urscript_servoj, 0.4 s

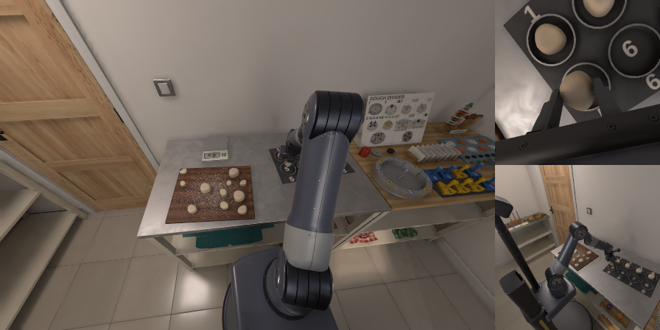R joints 19 43 87 -1 31 2, 568 -177 72, 30 -12 -95, -34 -94 1, 45. Torso joints 543. Base. Head -10 48. Camera 18 139 707, 66 -12 -74, -18 -98 0
servoj([0.3308, 0.7570, 1.5147, -0.0223, 0.5414, 0.0347])
rq_move(152)
set_torso([0.543])
set_base([0.000, 0.000, 0.0000])
set_head([-0.1761, 0.8392])

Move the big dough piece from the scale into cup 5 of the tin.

servoj([0.3469, 0.7758, 1.5266, -0.0129, 0.5111, 0.0115])
rq_move(154)
